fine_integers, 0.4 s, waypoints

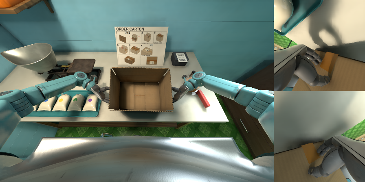R 402 -175 96, 0 100 -1, -65 0 -76, 51, tips 16 13 125, 21 78 125, 4 79 125. L 405 140 96, 1 -100 0, 65 1 76, 49, tips 15 -15 124, 21 -78 125, 4 -79 125. Base. Head 0 58. Camera 117 0 608, 52 0 -85, 0 -100 0
40238,-17520,9550,-15035,5614,5518,5088,1589,1281,12501,2121,7822,12483,418,7915,12480,40464,14048,9586,14918,5606,-5461,4912,1515,-1454,12428,2127,-7822,12515,417,-7910,12473,0,0,0,14,10210

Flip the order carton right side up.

39451,-16829,5629,-14164,7918,7949,4839,1483,1476,12400,2118,7919,12574,431,7759,12539,39462,13414,5653,14201,7883,-7922,4921,1474,-1450,12431,2106,-7891,12531,418,-7931,12477,0,11,0,4,10202
